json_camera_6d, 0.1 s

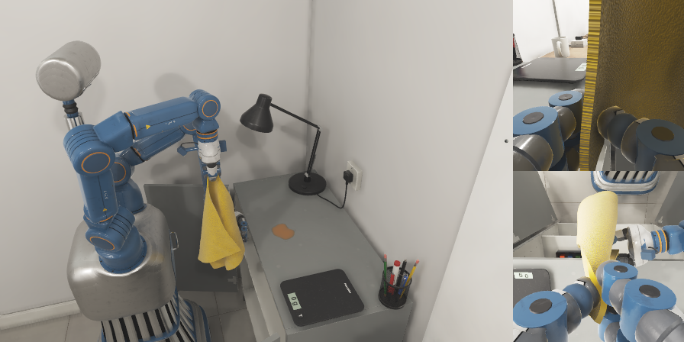R -133 5 1123, 4 85 53, -20 -51 83, 0, tips 0 -9 117, 15 8 119, -17 7 119. L -62 225 1309, 47 52 -71, -88 28 -37, 1, tips 0 11 116, 15 -13 121, -15 -13 121. Camera 1760, -4 -85 -53
{"right": {"position": [-0.133, 0.005, 1.123], "rotation": [-0.979, 0.140, -0.152, -0.203, -0.515, 0.833], "gripper": 0.000, "thumb": [0.000, -0.009, 0.117], "index": [0.015, 0.008, 0.119], "middle": [-0.017, 0.007, 0.119]}, "left": {"position": [-0.062, 0.225, 1.309], "rotation": [-0.003, -0.805, -0.594, -0.884, 0.279, -0.374], "gripper": 0.001, "thumb": [0.000, 0.011, 0.116], "index": [0.015, -0.013, 0.121], "middle": [-0.015, -0.013, 0.121]}}

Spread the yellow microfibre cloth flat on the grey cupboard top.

{"right": {"position": [-0.133, 0.005, 1.123], "rotation": [-0.978, 0.140, -0.152, -0.203, -0.514, 0.833], "gripper": 0.000, "thumb": [0.000, 0.002, 0.109], "index": [0.015, 0.000, 0.116], "middle": [-0.015, 0.000, 0.116]}, "left": {"position": [-0.062, 0.225, 1.309], "rotation": [-0.003, -0.805, -0.594, -0.884, 0.279, -0.374], "gripper": 0.000, "thumb": [0.000, 0.006, 0.116], "index": [0.015, -0.006, 0.119], "middle": [-0.015, -0.006, 0.119]}}
